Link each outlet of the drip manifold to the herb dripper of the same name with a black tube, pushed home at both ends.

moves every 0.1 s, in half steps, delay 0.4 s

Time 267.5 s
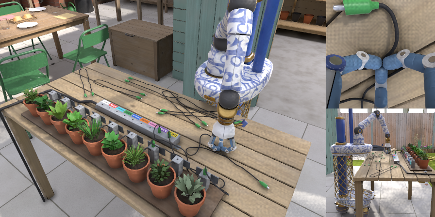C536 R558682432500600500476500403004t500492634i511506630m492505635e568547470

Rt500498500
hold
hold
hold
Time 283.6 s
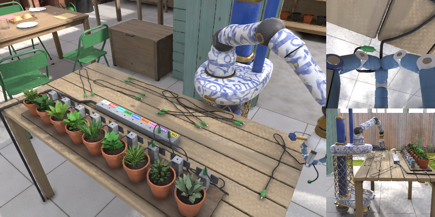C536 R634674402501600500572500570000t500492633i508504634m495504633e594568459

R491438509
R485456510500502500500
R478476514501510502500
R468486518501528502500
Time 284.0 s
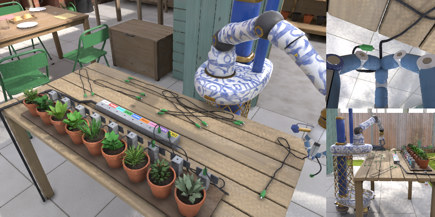C536 R633661402501600499572500569000t500492633i508505634m495504633e592561463

R460488519502546499500
R458490520502554499500
R457492519500556500500
R458496518500556500500
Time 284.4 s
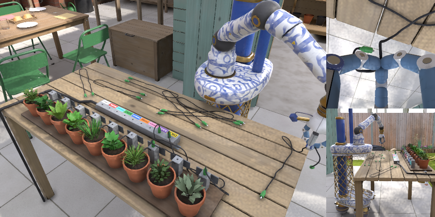C536 R629654405500600499579500562000t500492633i508505634m495504633e589554467

R457498516502558499500
R457500516503558500500
R460500516503558500500
R460500516500558500500m508494494
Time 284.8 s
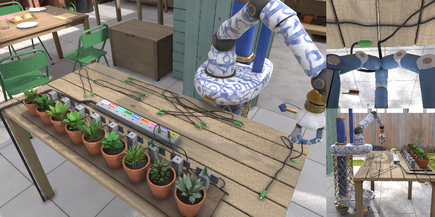C536 R619653409501600499597500524000t500492633i508504634m495504633e586547471

R459502515500556500500
R459504515502556499500
R459506515502556499500
R459506515501556502500
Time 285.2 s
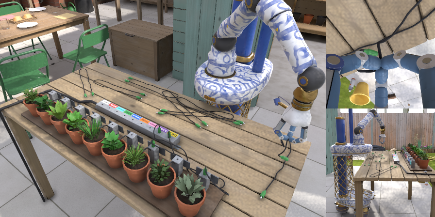C536 R612653412501600500599499485000t500492633i507504634m495504633e585544474

R458508518501558502500
R460510516500556500500
R457510516500556500500
R456512517502556499500
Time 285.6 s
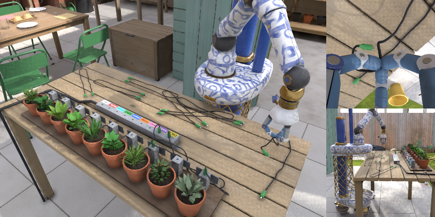C536 R601654416500600499580499440000t500492633i507504634m495504633e583540478

R457516519502556499500
R455518520500552500500e502496503
R458520520500546500500
R468520518500528500500
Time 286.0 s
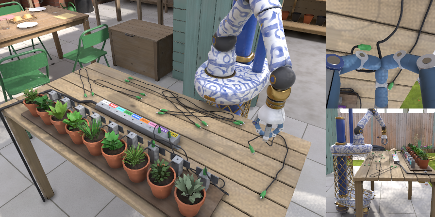C536 R593656420500600499552499415000t500492633i507504634m495504633e583538480

R478516514
R489508508
R497502502
hold
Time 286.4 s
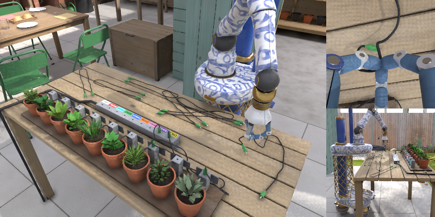C536 R583661425501600499516499401000t500492633i507504634m495504633e582537480

hold
hold
hold
hold
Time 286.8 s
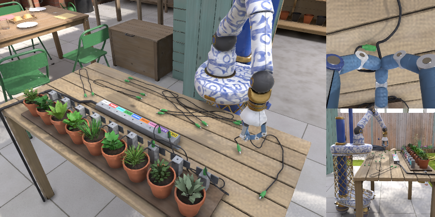C536 R582662426500600499516499401000t500492633i507504634m495504633e581537480

hold
R497508500
R496520498
R493532493
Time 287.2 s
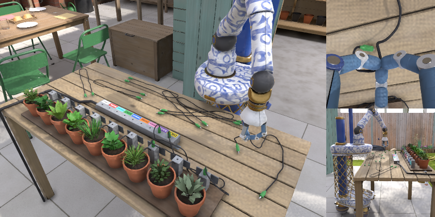C536 R582662425500600499516499401000t500492633i507504634m495504633e581537480

R488538487
R482538481
R476536477
R477536475
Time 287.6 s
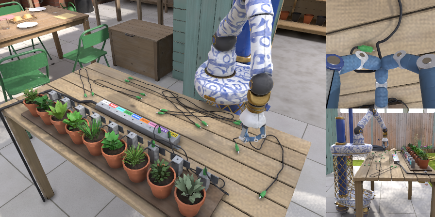C536 R581665425500600500516500401000t500492633i507504634m495504633e581539479

R479536474
R484532474
R485530476
R491522484
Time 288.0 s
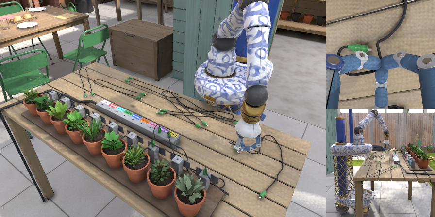C536 R577674421500600500516500401000t500492633i507504634m495504633e579545472

R496514491
hold
hold
hold
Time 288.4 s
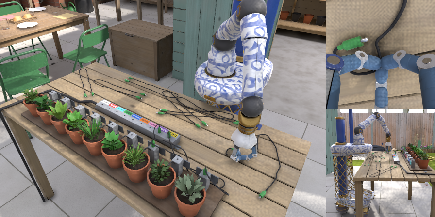C536 R573681416501600500516500401000t500492633i507504634m495504633e577552466

hold
hold
hold
hold
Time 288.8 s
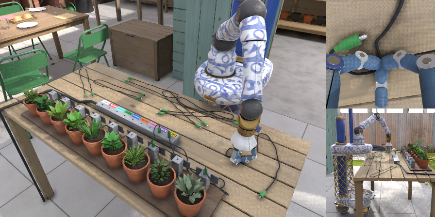C536 R573682415500600500516500401000t500492633i507504634m495504633e576554465

hold
Rt500503498i495497495m504496496
Rt500490502i507504500m492503501
Rt500476504i520512503m478511504
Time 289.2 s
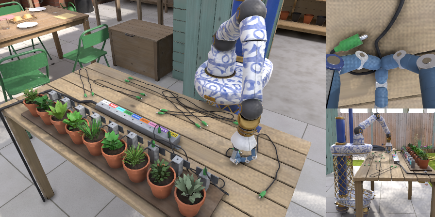C536 R573682415500600500516499401000t500492633i507504634m495504633e576554465

Rt500474504i523513504m475513504
Rt500481502m480511503
Rt500491500i509505501m490506501
Rt500495500m494503501
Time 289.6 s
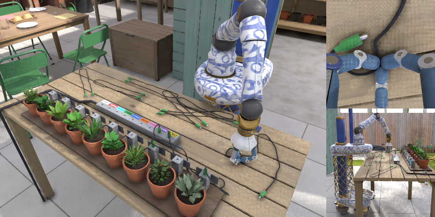C536 R573682415500600500516499401016t500482635i513508634m488507634e576554465

Rt500498500
Rt500501500m496502501
hold
Rt500500501
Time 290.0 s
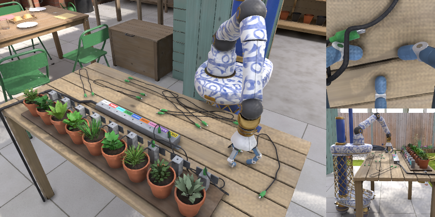C536 R573682415500600500516499401055t500464636i530517637m470517637e576554465

R499502498
hold
Rt500500501
Rm499501501
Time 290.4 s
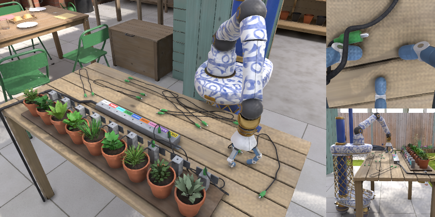C536 R573682415500600500516499401056t500464636i531517637m468518637e576554465

hold
Rt500499501
R498496501m500500501
R498490501
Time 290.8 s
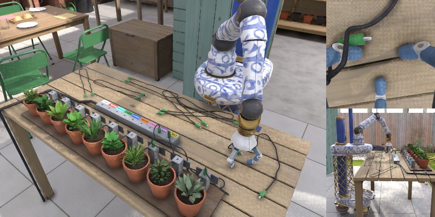C536 R573682415500600500516500401057t500464637i531517637m468519637e576554465

R499482506m501499500
R498478514
R496482522m501499499
R495486528
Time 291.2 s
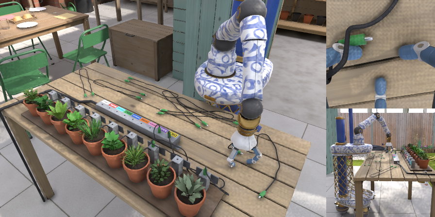C536 R573681415500600500516500401057t500464638i531517637m467519638e576553466

R495488531
R495488531
R493482527
R495472523
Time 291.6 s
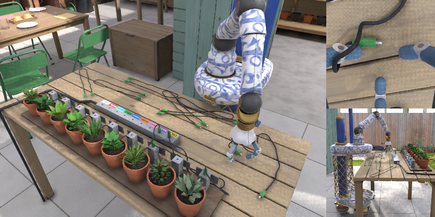C536 R573677419500600499516499401057t500463638i531518637m468518637e576549468

R497460517
R498452511
R499464506
hold
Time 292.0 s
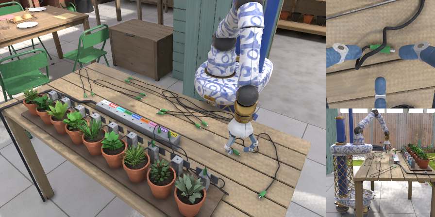C536 R571673425500600499516499401056t500463638i531518637m469518637e575545472

hold
hold
hold
hold
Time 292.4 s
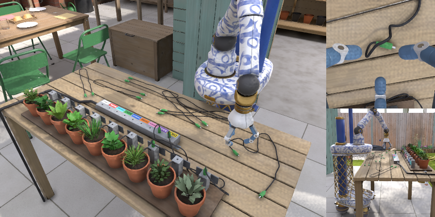C536 R571665427500600499516499401056t500463638i531518637m469518637e575539478

hold
hold
hold
hold
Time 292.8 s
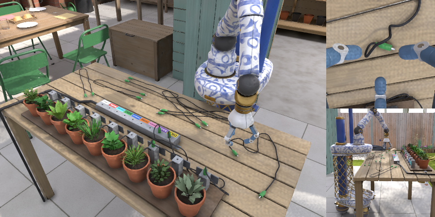C536 R571666427500600499516499401056t500463638i531518637m469518637e575539478

R500494500500490500500t500503497i497498496m504498496
R498490501500476500500t500510495i492496496m509495496
R497490502500456500500t500512495i490495496m510495496
R498492504498438501500t500502500i496498499m504498499
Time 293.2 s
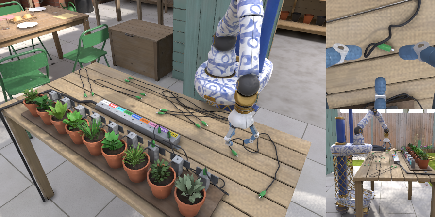C536 R571666427500600500516499401056t500463638i531518637m469518637e575539478

R496494505498430501500t500509494i484491489m515491489
R496496505500426500500t500496500i498499500m502499500
R496496505500428500500t500498499m500500501
R498498504498428501500t500499502
